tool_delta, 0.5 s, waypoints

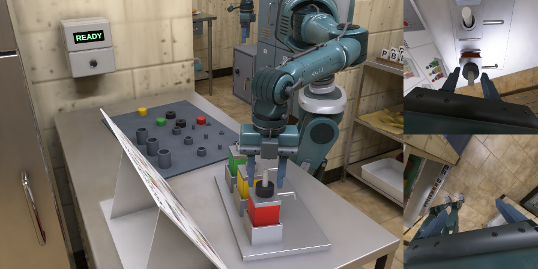R 208 387 1826, 0 100 0, 25 0 97, 110. L 123 433 642, -1 100 0, 99 1 -11, 48. Base. Camera 1475, -1 45 89, 100 2 0

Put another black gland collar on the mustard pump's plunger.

R500500500 L542479433500500480510 B500500500
